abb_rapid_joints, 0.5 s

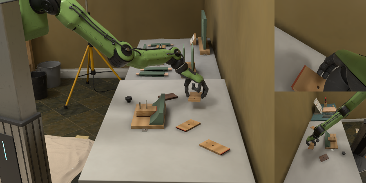R joints 22 36 53 -61 63, 498 -580 62, 0 -1 -100, 29 -96 1, 52, tips 15 12 125, 24 79 125, 6 79 125, -10 41 57. Torso joints 862. Base. Camera -1094 -1228 771, 79 48 -37, 50 -86 -5
MoveAbsJ [22.3,36.0,53.2,-61.4,63.5], vmax, fine, tool0;
g_MoveTo 52.0;
Set_thumb [15.0,12.2,124.6];
Set_index [23.7,79.1,125.1];
Set_middle [6.4,79.3,125.2];
Set_ring [-9.8,41.4,57.2];
Set_torso [861.9];
Set_base [0.0,0.0,0.0];

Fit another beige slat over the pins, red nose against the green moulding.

MoveAbsJ [22.8,35.7,51.7,-60.3,63.2], vmax, fine, tool0;
g_MoveTo 37.4;
Set_thumb [15.6,21.0,124.2];
Set_index [23.5,75.5,124.7];
Set_middle [6.2,76.2,124.7];
Set_ring [-9.8,41.8,56.8];
Set_torso [918.0];
